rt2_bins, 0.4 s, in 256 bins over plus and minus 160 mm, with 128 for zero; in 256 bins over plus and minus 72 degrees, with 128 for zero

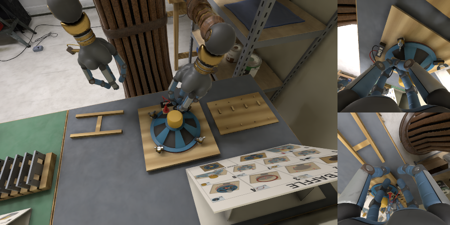R 329 -214 147, 11 13 -99, -7 99 13, 36, tips 0 -28 179, 28 0 179, 0 28 179, -27 0 179. L 501 1 95, -9 -37 -92, 46 81 -37, 4, tips 0 7 179, 5 -2 179, 0 -17 179, -18 2 177. Base. Camera 860 -173 621, -53 18 -83, 39 92 -4

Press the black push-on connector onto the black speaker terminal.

0 128 128 128 128 128 128 208 128 128 128 128 128 128 128 128 128 128 128 128 128 128 129 128 128 128 255 128 138 131 140 128 132 129 120 131 123 128 131 128 128 128
